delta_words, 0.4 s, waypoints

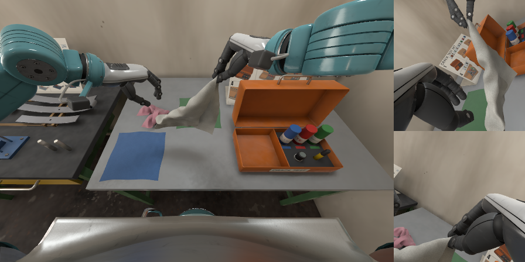R 56 192 314, -45 86 24, -16 -34 93, 0, tips 14 40 125, 22 49 125, 4 49 125. L -137 265 309, 20 97 16, -74 26 -62, 22, tips 16 -31 124, 21 -67 125, 4 -68 125. Base. Head 0 54. Camera 1398, 0 81 58, 100 0 0

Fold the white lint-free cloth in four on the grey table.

R right 1 up 7 away 3 tipaway 1 cw 1 tipright 2 open 1t504523490i497485493m500495497 L left 4 tipright 1 open 28t499516501i500488500m500489500
